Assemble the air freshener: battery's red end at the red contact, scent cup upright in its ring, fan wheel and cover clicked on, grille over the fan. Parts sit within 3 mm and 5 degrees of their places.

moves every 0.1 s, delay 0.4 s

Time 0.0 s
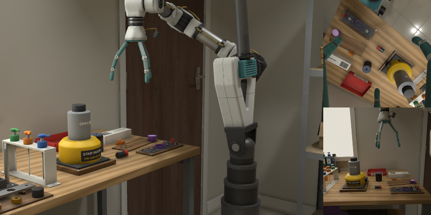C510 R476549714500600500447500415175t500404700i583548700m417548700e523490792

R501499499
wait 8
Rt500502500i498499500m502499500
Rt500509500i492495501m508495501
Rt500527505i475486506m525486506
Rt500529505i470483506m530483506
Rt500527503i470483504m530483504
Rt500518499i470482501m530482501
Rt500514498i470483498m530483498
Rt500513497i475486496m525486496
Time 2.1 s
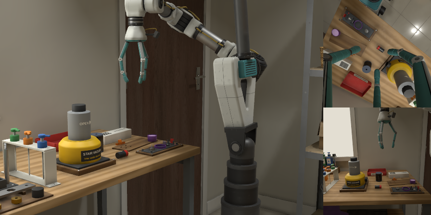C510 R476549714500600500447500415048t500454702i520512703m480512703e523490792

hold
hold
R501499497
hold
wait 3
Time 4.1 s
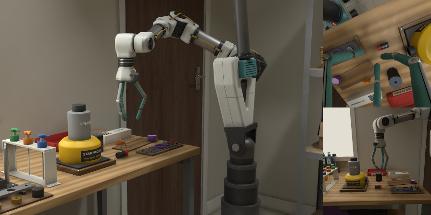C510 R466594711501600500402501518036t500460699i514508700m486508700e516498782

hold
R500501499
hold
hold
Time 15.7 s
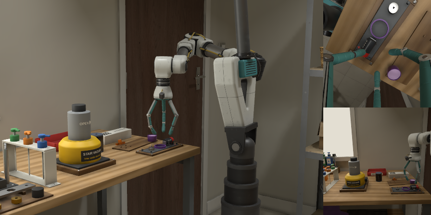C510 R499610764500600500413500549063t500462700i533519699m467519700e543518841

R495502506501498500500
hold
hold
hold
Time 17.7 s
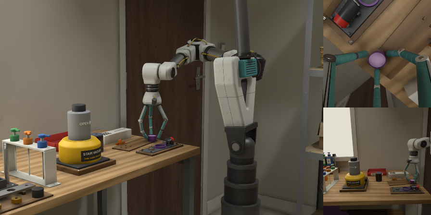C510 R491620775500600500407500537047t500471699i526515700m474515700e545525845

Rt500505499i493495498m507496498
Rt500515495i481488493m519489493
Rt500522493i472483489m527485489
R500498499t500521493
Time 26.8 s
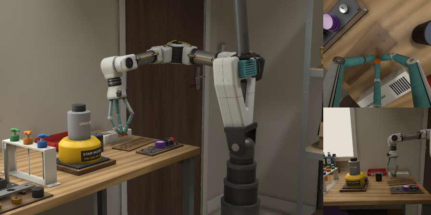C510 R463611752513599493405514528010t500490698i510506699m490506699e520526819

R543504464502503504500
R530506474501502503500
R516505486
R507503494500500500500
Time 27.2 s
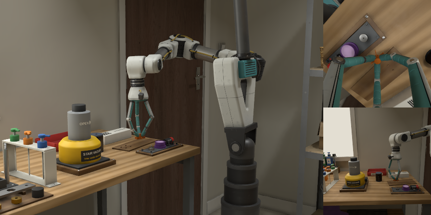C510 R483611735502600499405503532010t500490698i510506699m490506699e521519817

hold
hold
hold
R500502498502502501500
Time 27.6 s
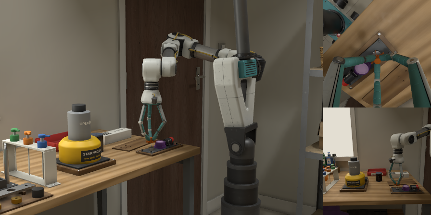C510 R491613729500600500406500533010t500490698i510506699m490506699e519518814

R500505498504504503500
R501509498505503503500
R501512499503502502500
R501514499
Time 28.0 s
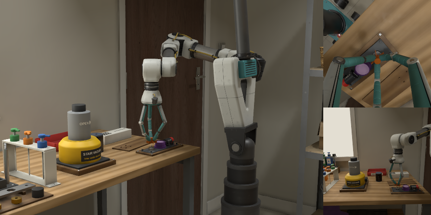C510 R491613729500600500406500534010t500490698i510506699m490506699e519519814

R500515499
R500516499t500516494i475487488m526485487
R500520499
R500520499t500518493i477486489m525486488
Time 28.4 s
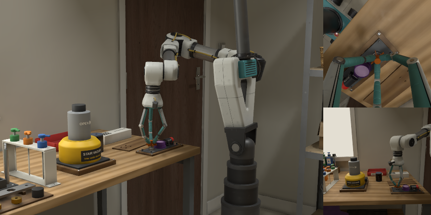C510 R491617729497600504407496537010t500490698i510506699m490506699e517519811

R500518499
R499511500e499503499
R499504500
R500503499
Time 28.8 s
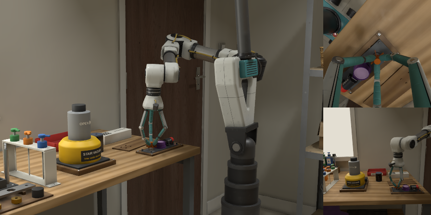C510 R491618729496600504407495536010t500490697i509506697m489506698e517520811

R500503499
hold
hold
R500502499t500509498i488493496m513493496
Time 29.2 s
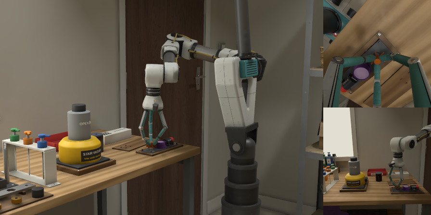C510 R491618729497600504407496537010t500490697i509506697m489506698e517519810

R500501499t500501500i499500500m500500501
R500500499t500499500i501500500m499500500
R500499499t500498500i501501500m499501500
R500493499i502501500m498501500
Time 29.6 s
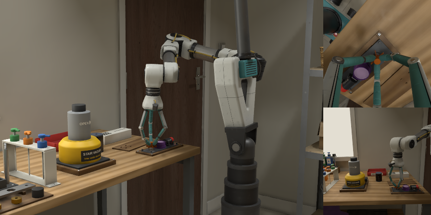C510 R491618729497600504407496537010t500489697i509506697m489506698e517519811

R500485499t500498500i502502500m498501500
R498476502t500489500i509505500m492505500
R492472509499501499500t500483501i514508501m487508500
R479478524499503499500t500480502i517509502m484510501
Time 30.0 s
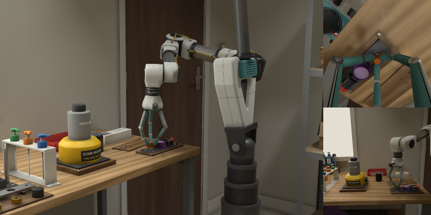C510 R491617729497600504407496537015t500487698i512507698m487507698e517519811

R466487540499505499500t500481502i517509502m483510501
R457495552499507499500t500482501i517509501m484509501e516505526
R453498557499507499500t500483500i516509500m484509500e516507526
R451499557499507500500t500487500i513507500m488507500e513509521
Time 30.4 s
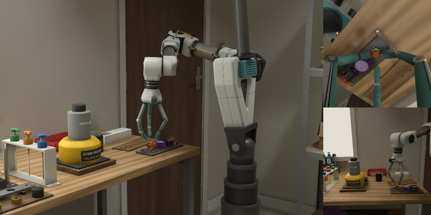C510 R488609733498600503407497538048t500469699i525515699m474515699e520515814

R451499558500507500500e509511516
R451500557500507500500m497502500e506512512
R452500557500507500500e502512507
R454500554500507500500e499512503
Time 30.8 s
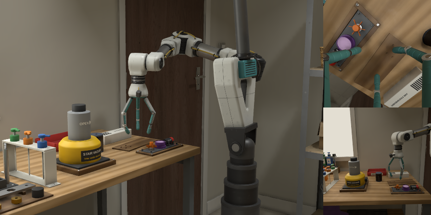C510 R472608752499600501411499545093t500446700i546526700m454526700e526517823

R458500551500506500500e496511499
R467503539500505500500e495510497
R477506527
R488505513
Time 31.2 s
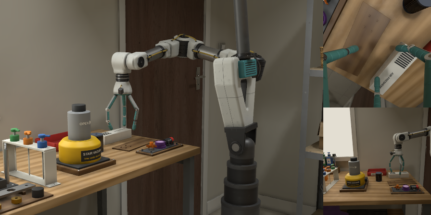C510 R454608772500600500415500553100t500444700i549528700m452528700e527521826

R495501505
R499499500501500501500
hold
hold
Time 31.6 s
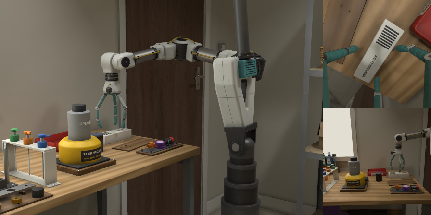C510 R445610784501600500418501557100t500444700i549528700m452528700e525524825

R500508498
R500516498
R500521498
R500520499500500501500
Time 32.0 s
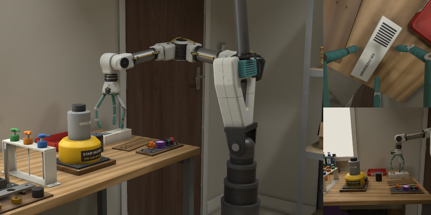C510 R444610784500600500418500557100t500444700i549528700m452528700e525524825

R501517499
R501514499
R501509498
hold
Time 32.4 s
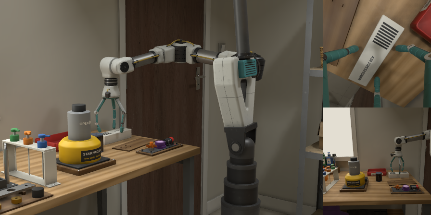C510 R444616784500600500418500557100t500444700i549528700m452528700e525528826

hold
hold
Rt500511500i490495500m510494500
Rt500512500
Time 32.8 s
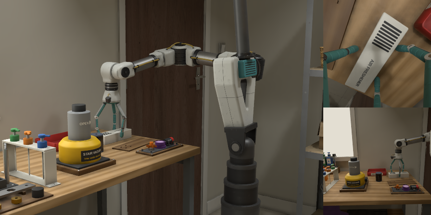C510 R444620784499600500418499557100t500444700i549528700m452528700e525530826

Rt500511500i490495500m509494500
Rm504497500
Rt500506499i495496499m505497500
Rt500508499i494495499m507496500
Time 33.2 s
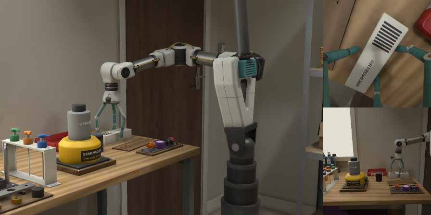C510 R444620784499600500418499557082t500453700i541524700m459524700e525530826

Rt500509499i494494499m508494499
Rt500510499i494493499m507493499
Rt500511499i494492499m505492499
Ri494491499m504491499
hold
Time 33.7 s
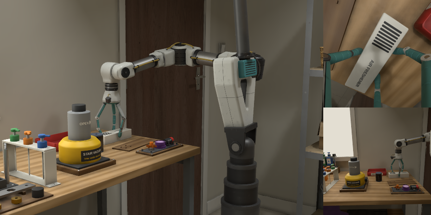C510 R444620784499600500418499557075t500456700i538523700m464523700e525530826

hold
R500492499
R501483499
R501471498e502484499
R505464495
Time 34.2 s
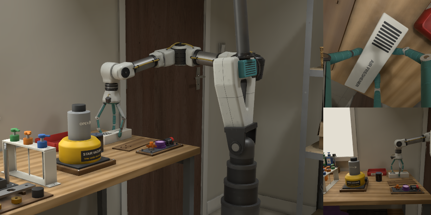C510 R444620784499600500418499557074t500456700i537522700m464522700e525530826

R519466484500501499500
R535474471
R550485460500502499500e514482510
R556493454
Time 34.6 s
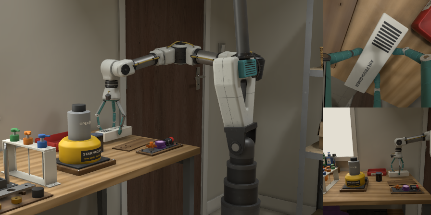C510 R444612784499600500418499557074t500456700i537522700m464521700e526525826

R559497452500502500500
R559500452500502499500
R559500452e503489499
R558500452500502499500e499489496
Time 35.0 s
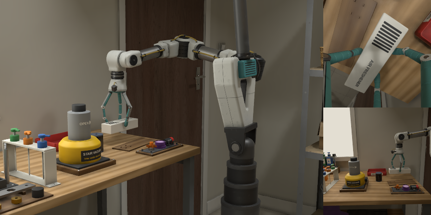C510 R457606774499600500419499558074t500456700i537522700m464521700e530519829

R556499454e496489491
R552501458499502499500e495493491
R540504467
R528506477
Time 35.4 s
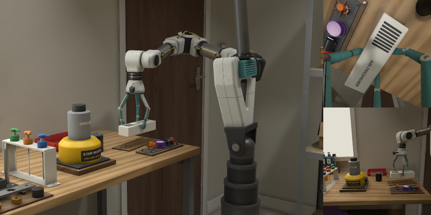C510 R478606758499600501420499560074t500456700i537522700m464521700e532514829

R515505487
hold
hold
hold
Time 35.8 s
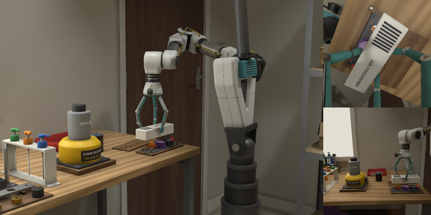C510 R495607744500600500421499561074t500456700i537522700m464521700e529512825

R500504499501499500500
R499510498
R499516498
R499518498
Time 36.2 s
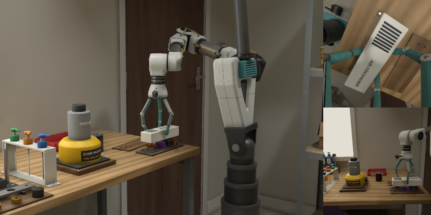C510 R498608742500600500421500561074t500456700i537522700m464521700e529513825

R501516499
R501513499
R501510499
R500508498
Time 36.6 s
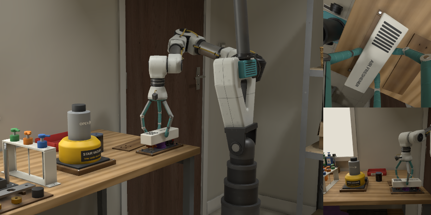C510 R497612742500600501421500561074t500456700i537522700m464521700e527515824

R500505499
R500502499
hold
hold
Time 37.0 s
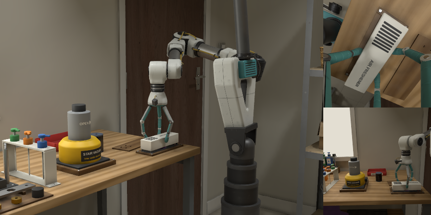C510 R497617742500600501421500561074t500456700i537522700m464521700e526518824

Rt500501500i500499500m500500499
R500500499t500500501i500500501m500500501
R500499499t500499500i501500500m499500500
R500498499t500499500i502500500m499500500
R500494499t500498500i502501500m498501500
R501490498t500498500i503501500m497501500
R501481498t500493500i508504500m492504500
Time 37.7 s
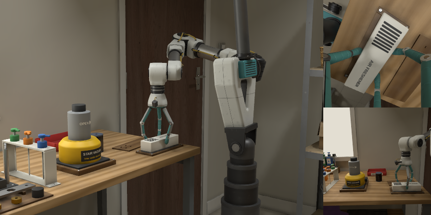C510 R497618742500600501421500561076t500454700i537523700m463522700e526518824

R502474498t500491499i510505499m490505499
R503476497t500494499
R507483494i504502500m496502500
R512492490e500492496
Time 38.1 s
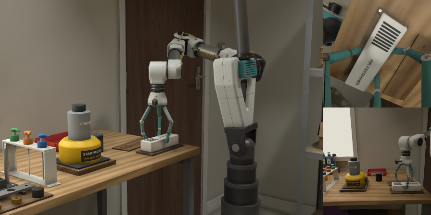C510 R497614742500600501420499561089t500448700i543526700m457525700e527517824

R515497487e498493494
R517500486
R516504487
R511507491499501500500
